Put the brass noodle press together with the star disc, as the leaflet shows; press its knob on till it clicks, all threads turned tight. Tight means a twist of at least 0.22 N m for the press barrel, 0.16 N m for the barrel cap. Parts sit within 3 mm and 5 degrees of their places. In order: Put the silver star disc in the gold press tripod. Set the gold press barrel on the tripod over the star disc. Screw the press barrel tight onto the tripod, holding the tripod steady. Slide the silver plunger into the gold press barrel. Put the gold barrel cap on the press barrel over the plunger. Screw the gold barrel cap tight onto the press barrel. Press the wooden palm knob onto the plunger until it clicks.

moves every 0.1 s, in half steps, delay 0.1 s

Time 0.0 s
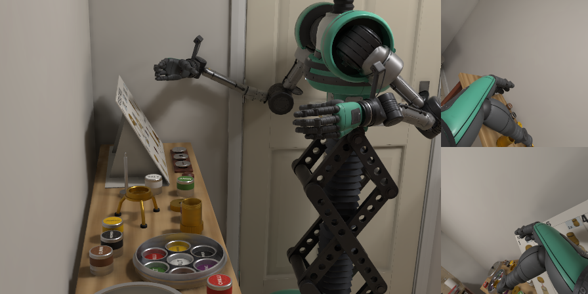C518 R468580715522503402404482478096t515488623i521606624m504606625r487607622l472604602e558617775 L550580569403509521522505597096t515512623i521394624m504394625r487393622l472396602e653600647

hold
B500502500
B501508501
B502517502
B502526503
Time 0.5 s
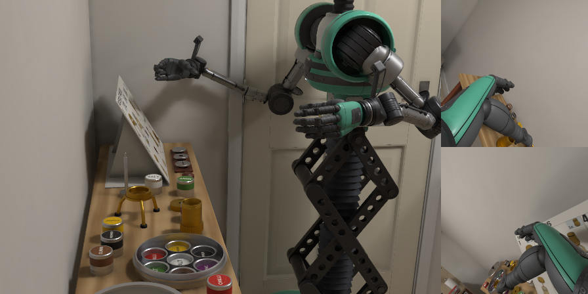C518 R468580714522503403404481478096t515488623i521606624m504606625r487607622l472604602e558617774 L550579568403509521522505597096t515512623i521394624m504394625r487393622l472396602e653600646

B502533504
B503540505
B504547506
B505552506
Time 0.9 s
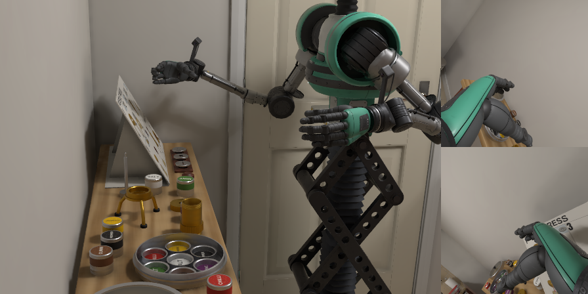C518 R468580697523503403405482476096t515488623i521606624m504606625r487607622l472604602e558617760 L552580553402509520520505598096t515512623i521394624m504394625r487393622l472396602e654600634

B505555506
B505558507
B505560507
B505560507
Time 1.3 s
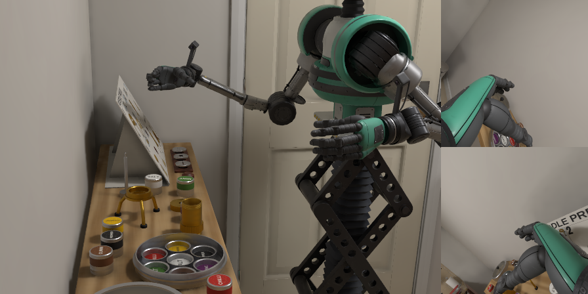C518 R467581671525503403405482475096t515488623i521606624m504606625r487607622l472604602e556617737 L554580529402509518519505598096t515512623i521394624m504394625r487393622l472396602e654600613

B504558507
B504555507
B504552506
B504547505
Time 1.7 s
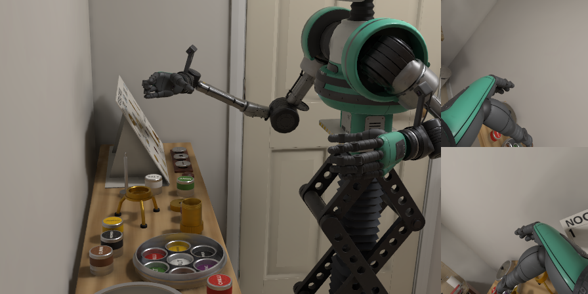C518 R468580645527503404406482473096t515488623i521606624m504606625r487607622l472604602e555617712 L558580504402509516517505598096t515512623i521394624m504394625r487393622l472396602e656600590

B504541505
B503534504
B502527503
B501518502
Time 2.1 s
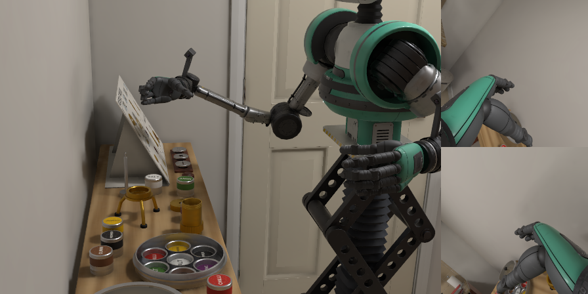C518 R469580625528503404406482472096t515488623i521606624m504606625r487607622l472604602e555617692 L560580485402509515515505599096t515512623i521394624m504394625r487393622l472396602e658600571

B501509501
hold
hold
hold
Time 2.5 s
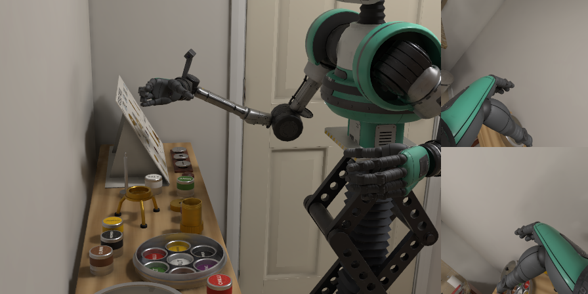C518 R469580623529503404406482471096t515488623i521606624m504606625r487607622l472604602e555617689 L561580484402509515515505599096t515512623i521394624m504394625r487393622l472396602e658600568

hold
hold
hold
R499498502499500497500
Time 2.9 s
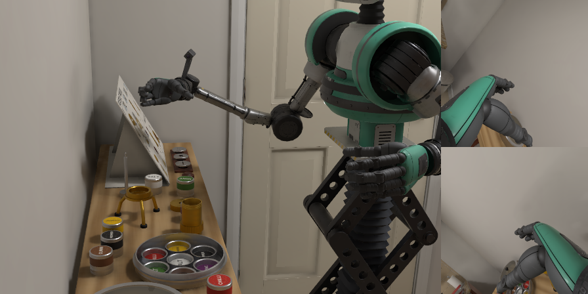C518 R469580624528503404406482471096t515488623i521606624m504606625r487607622l472604602e555617689 L560580484402509515515505599096t515512623i521394624m504394625r487393622l472396602e658600569

R500496511492502492500
R499492517487504486500e512504507 L499498502
R501488524479504478500e518506514
R499484532473504471500e523506518
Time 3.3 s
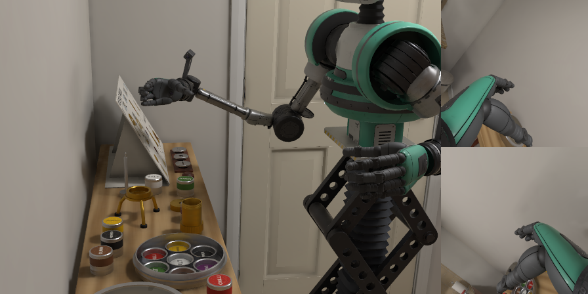C518 R469579627526492404404488475096t515488623i521606624m504606625r487607622l472604602e557617691 L560580484402509515515505599096t515512623i521394624m504394625r487393622l472396602e658600568

R499482543465506464500e529508519
R496480555458506456500e536508522
R496480566450504448500e542508524
R495480578444504443500e545508528
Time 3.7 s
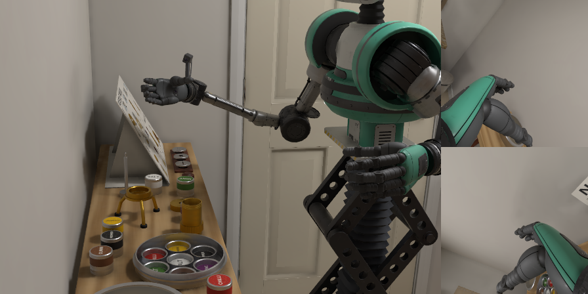C518 R468573637516459410403511478096t515488623i521606624m504606625r487607622l472604602e564619695 L560580484402509515515505599096t515512623i521394624m504394625r487393622l472396602e658600568

R495484589437502438500e550506530
R493490599430500434500e556504532
R491496607421498430500e559500534
R494506612415496429500e563496536
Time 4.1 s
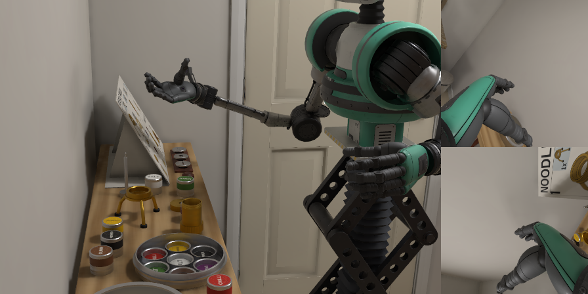C518 R466570655491425435413537469096t515488623i521606624m504606625r487607622l472604602e572620700 L560580484402509515515505599096t515512623i521394624m504394625r487393622l472396602e658600568

R496518618409494427500e565492536
R498532617403492426500e566488539
R501546611397492426500e566482539
R506560603392492426500e566478539
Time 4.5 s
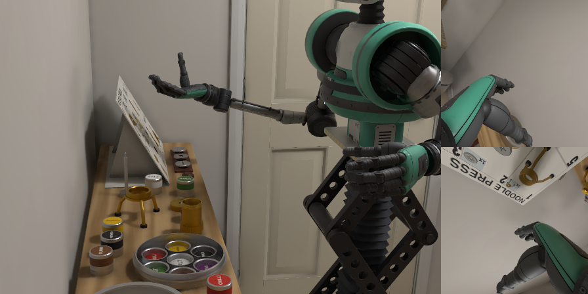C518 R463574681449415489438546436096t515488623i521606624m504606625r487607622l472604602e585618709 L560580484402509515515505599096t515512623i521394624m504394625r487393622l472396602e658600568

R514570595386492426500e565472536
R522580587376494428500
R528578577371500435500
R533572566374504444500
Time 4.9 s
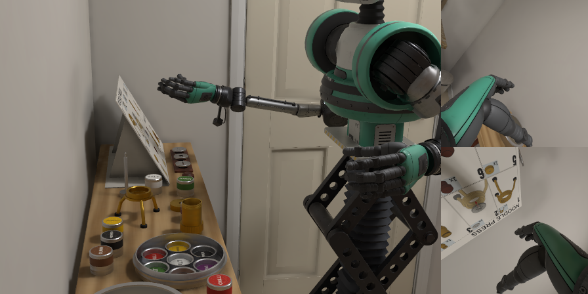C518 R465590702414465538458505409096t515488623i521606624m504606625r487607622l472604602e599612717 L560580484402509515515505599096t515512623i521394624m504394625r487393622l472396602e658600568

R535560556381508454500
R535550550386510460500e539494490
R537544546391512465500
R541538541394514468500
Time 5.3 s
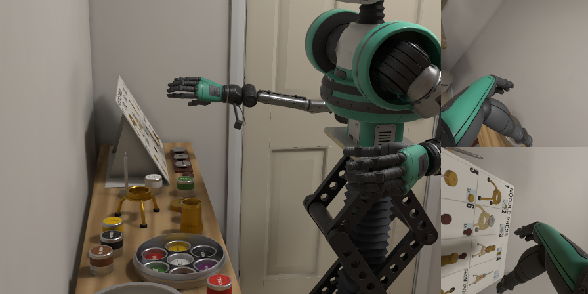C518 R472605714416532543446450432096t515488623i521606624m504606625r487607622l472604602e608609718 L560580484402509515515505599096t515512623i521394624m504394625r487393622l472396602e658600568

R546534541398516470500
R549526538403516472500e534498482
R549516534411516475500
R548508525418514478500
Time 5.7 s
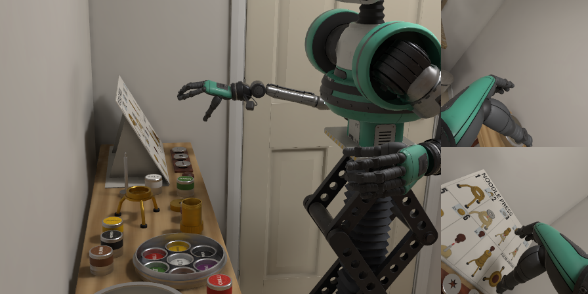C518 R484614721431572509427432488096t515488623i521606624m504606625r487607622l472604602e617608714 L560580484402509515515505599096t515512623i521394624m504394625r487393622l472396602e658600568

R547500518426512480500
R542494514433510483500
R540490508441508486500
R535488504450506490500
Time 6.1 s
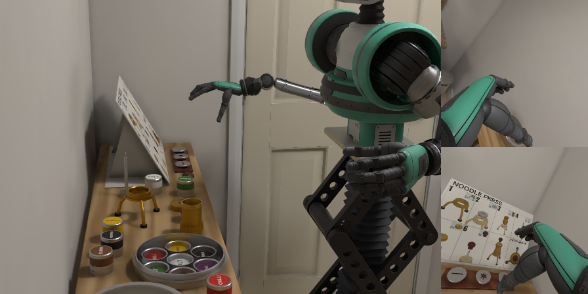C518 R492613723440577480420443521096t515488623i521606624m504606625r487607622l472604602e621606713 L560580484402509515515505599096t515512623i521394624m504394625r487393622l472396602e658600568

R530488502458504491500
R522488500466502492500
R515490500476502494500
R511494500484502496500
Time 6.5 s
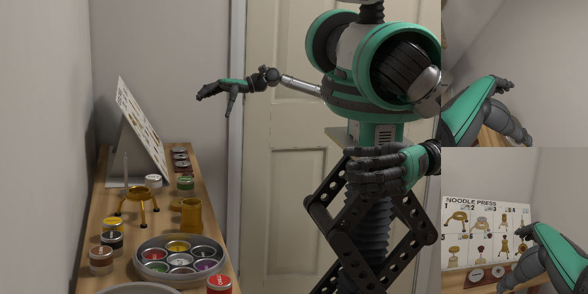C518 R498611722444572460418457538096t515488623i521606624m504606625r487607622l472604602e624605712 L560580484402509515515505599096t515512623i521394624m504394625r487393622l472396602e658600568

R506498501492500499500
hold
R499500502
hold
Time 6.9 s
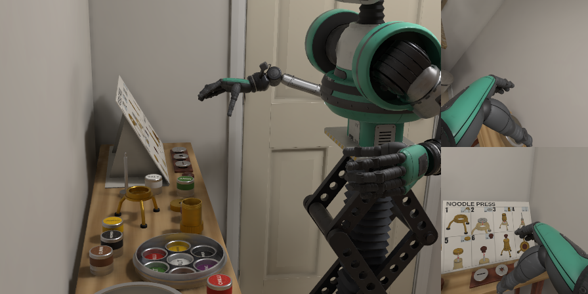C518 R499610722444570456418460540096t515488623i521606624m504606625r487607622l472604602e625605711 L560580484402509515515505599096t515512623i521394624m504394625r487393622l472396602e658600568

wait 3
B506500500
B517500500
B529500500
B538500500
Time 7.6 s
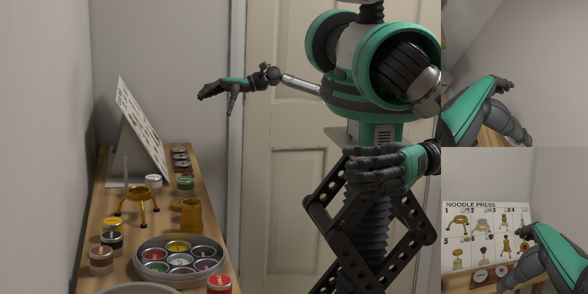C518 R498610722444570456418459540096t515488623i521606624m504606625r487607622l472604602e622605711 L559580484401509515515505599096t515512623i521394624m504394625r487393622l472396602e655600568

B543500500
B544501500
B540501500
B533501500
